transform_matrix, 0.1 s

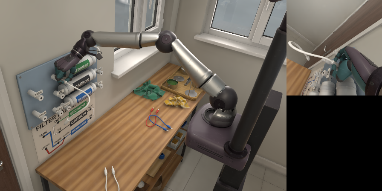R 709 293 497, 15 25 -96, 3 97 26, 3, tips 17 33 106, 19 57 108, 6 45 63, -10 43 55, -22 42 50. Camera -38 939 1108, 38 -73 -57, -85 -51 9
matrix: -0.987 0.032 0.155 0.709 0.070 0.966 0.248 0.293 -0.142 0.256 -0.956 0.497; gripper: 0.003; thumb: 0.017 0.033 0.106; index: 0.019 0.057 0.108; middle: 0.006 0.045 0.063; ring: -0.010 0.043 0.055; little: -0.022 0.042 0.050

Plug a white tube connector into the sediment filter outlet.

matrix: -0.987 0.036 0.158 0.717 0.075 0.966 0.247 0.289 -0.143 0.256 -0.956 0.497; gripper: 0.000; thumb: 0.019 0.052 0.096; index: 0.024 0.036 0.091; little: -0.021 0.041 0.050
